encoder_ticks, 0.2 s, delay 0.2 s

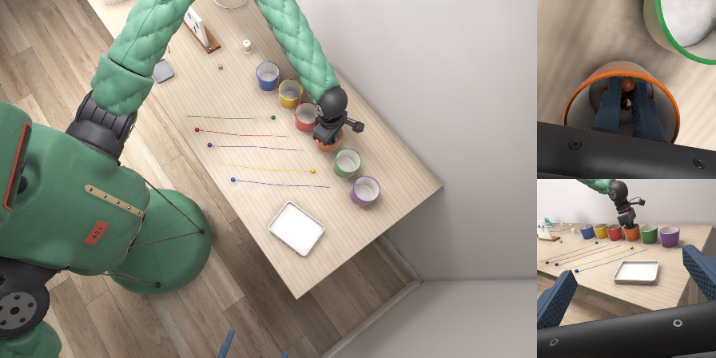R joints 41 52 -23 123 127 -52 138, 636 -154 1025, 5 100 -7, 100 -4 4, 110. L joints -28 125 12 118 107 -49 -165, 673 449 820, 18 -7 -98, -37 -93 0, 12. Torso joints 457. Camera 628 -24 1781, -10 29 -95, 95 31 -1
2517,2637,1782,3448,3489,1457,3622,110,1732,3465,2189,3390,3261,1488,174,12,457

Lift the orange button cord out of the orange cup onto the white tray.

2516,2638,1783,3449,3489,1458,3621,110,1782,3452,2187,3397,3281,1447,161,0,458
